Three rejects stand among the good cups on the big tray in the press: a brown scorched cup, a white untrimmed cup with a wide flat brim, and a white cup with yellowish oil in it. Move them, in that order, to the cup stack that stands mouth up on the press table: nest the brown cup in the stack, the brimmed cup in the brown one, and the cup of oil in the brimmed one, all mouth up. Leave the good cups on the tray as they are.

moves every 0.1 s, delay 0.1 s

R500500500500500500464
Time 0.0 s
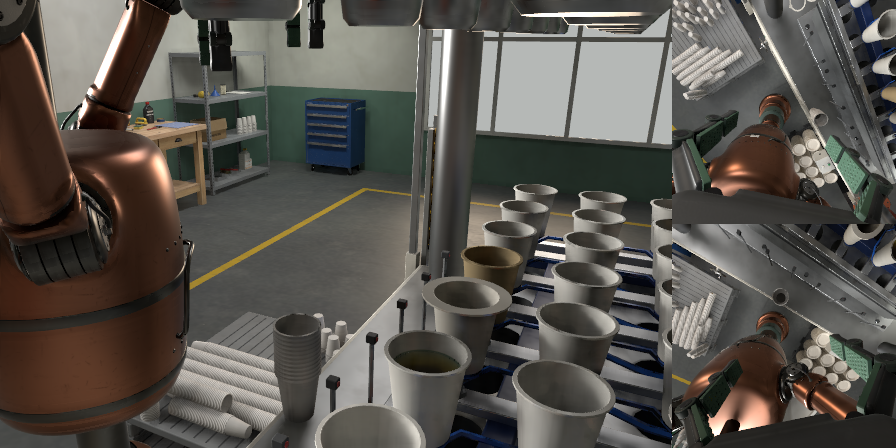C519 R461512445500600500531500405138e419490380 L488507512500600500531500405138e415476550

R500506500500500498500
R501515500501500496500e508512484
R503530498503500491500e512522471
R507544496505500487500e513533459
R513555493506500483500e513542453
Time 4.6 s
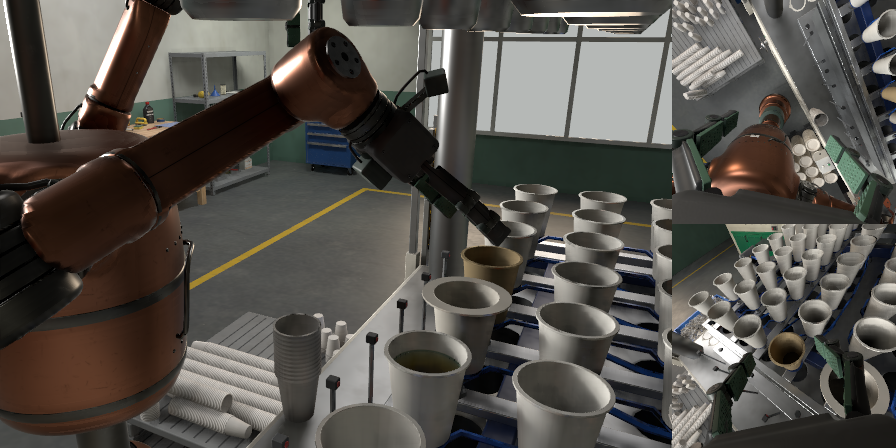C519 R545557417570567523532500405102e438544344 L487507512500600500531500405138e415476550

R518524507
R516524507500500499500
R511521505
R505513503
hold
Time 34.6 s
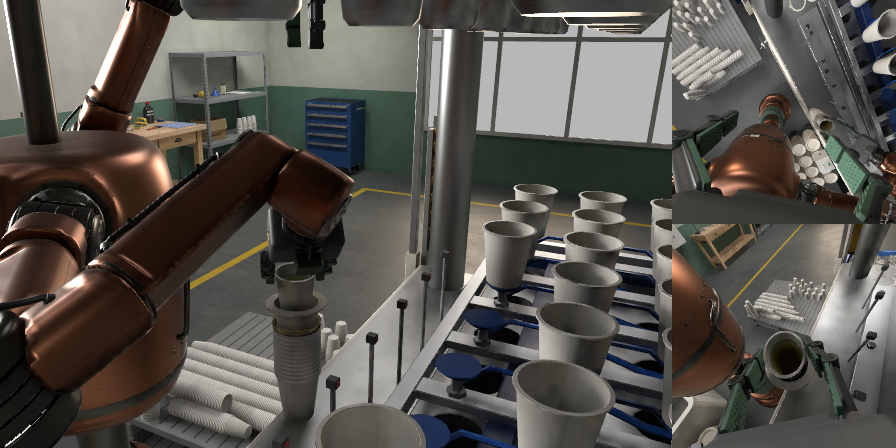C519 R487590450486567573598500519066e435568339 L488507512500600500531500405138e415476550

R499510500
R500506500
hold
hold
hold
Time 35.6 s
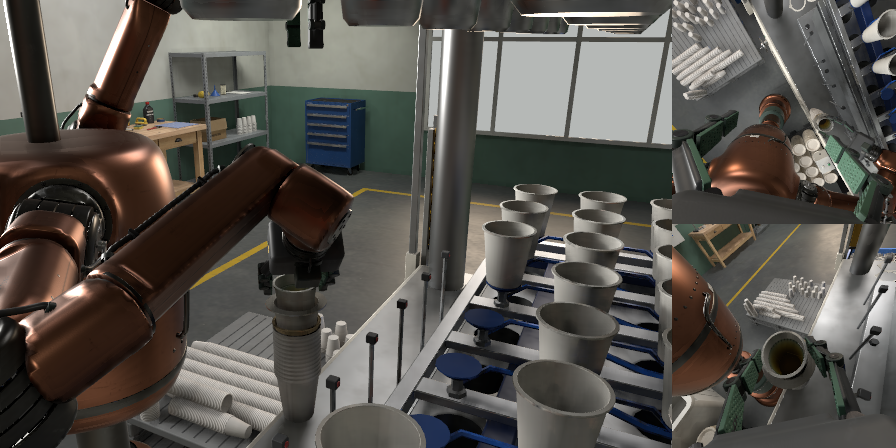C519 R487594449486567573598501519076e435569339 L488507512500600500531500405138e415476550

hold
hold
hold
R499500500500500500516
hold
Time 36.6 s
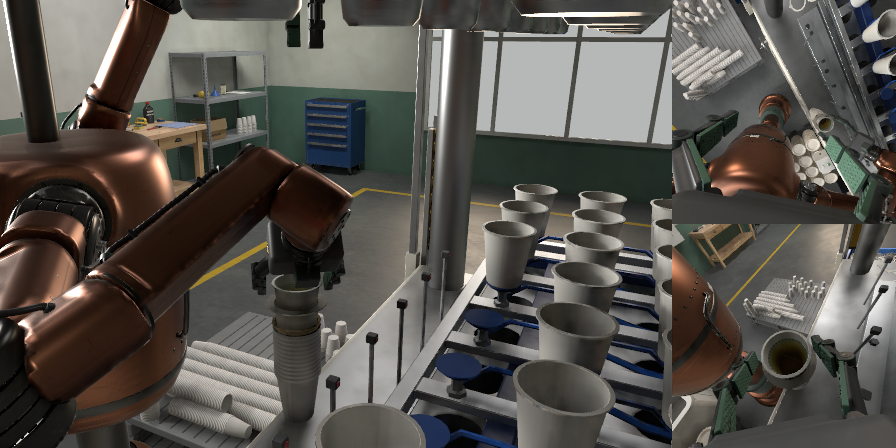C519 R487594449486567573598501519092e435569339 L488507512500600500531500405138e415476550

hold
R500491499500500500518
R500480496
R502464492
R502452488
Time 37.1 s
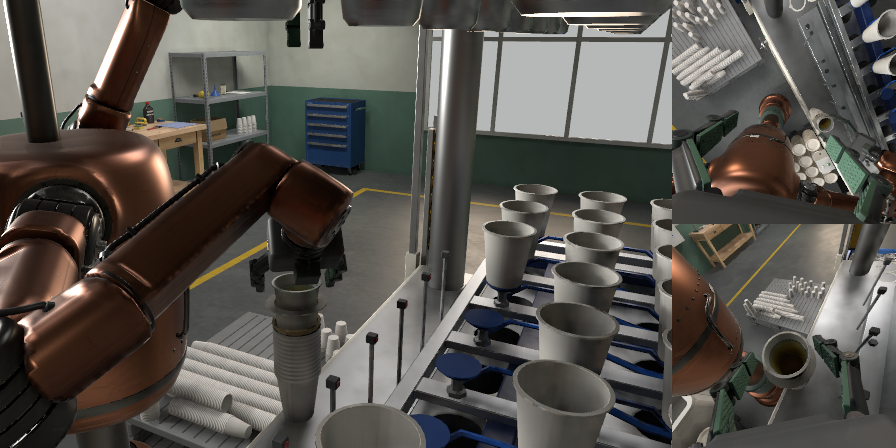C519 R487590449486567573598500518105e435569339 L488507512500600500531500405138e415476550

R503445484e505485502
R503444483e506481503
R502452485e503481502
R501463489
R500478494
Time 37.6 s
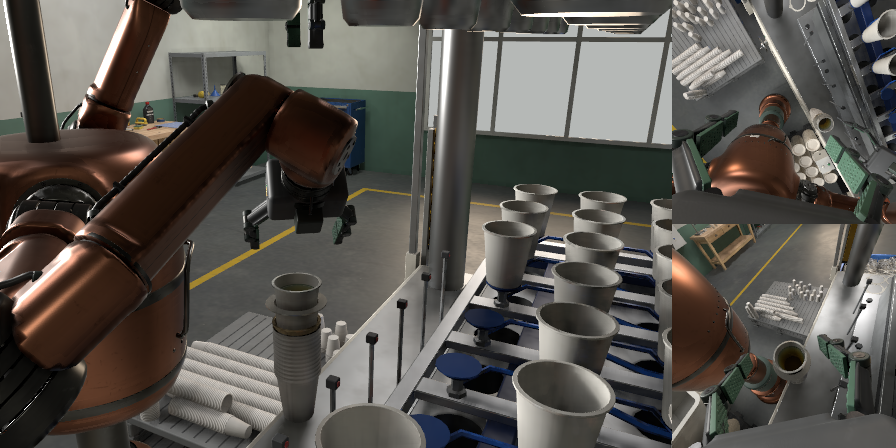C519 R488569442486567573598500518110e437562340 L488507512500600500531500405138e415476550

R500490497
hold
R500499500
hold
hold
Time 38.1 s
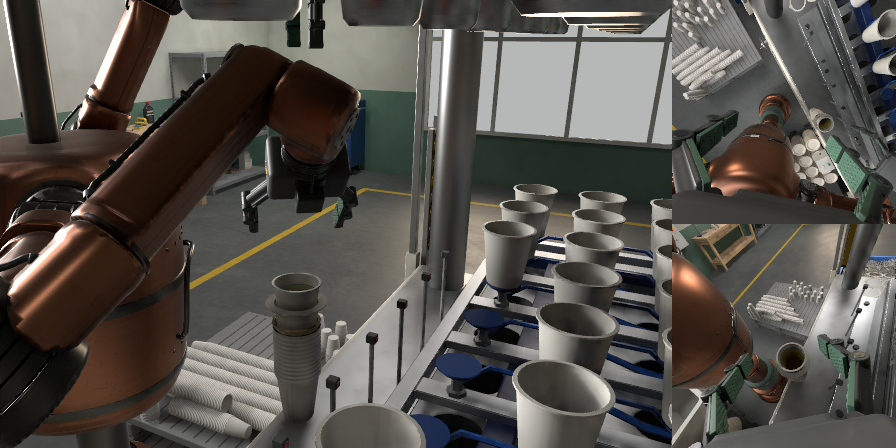C519 R488565441486567573598501518110e438561341 L488507512500600500531500405138e415476550

hold
hold
hold
hold
hold
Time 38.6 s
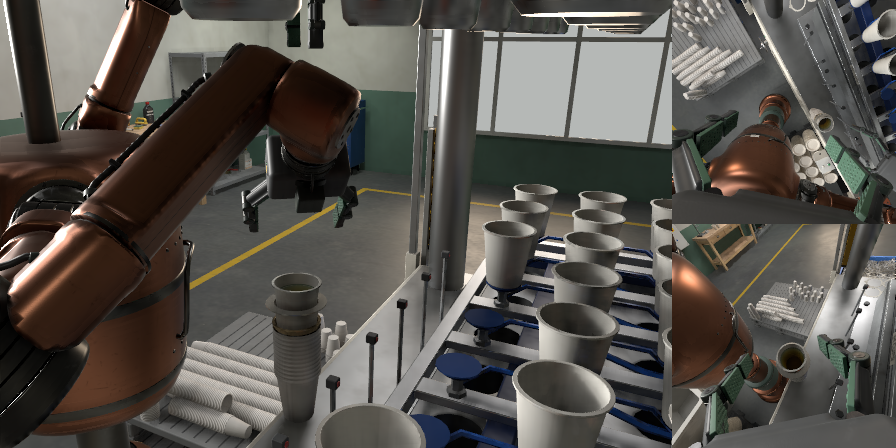C519 R488565441486567573598501519110e438561341 L488507512500600500531500405138e415476550

hold
hold
hold
hold
hold
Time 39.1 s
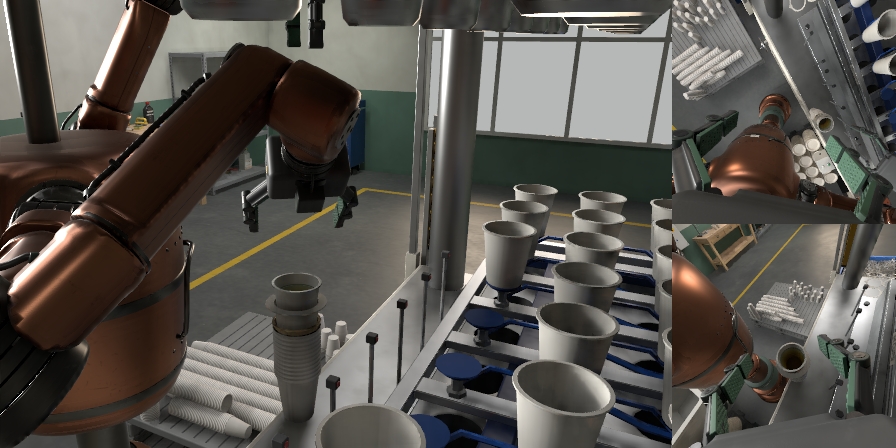C519 R488565441486567573598501519110e438561341 L488507512500600500531500405138e415476550

done
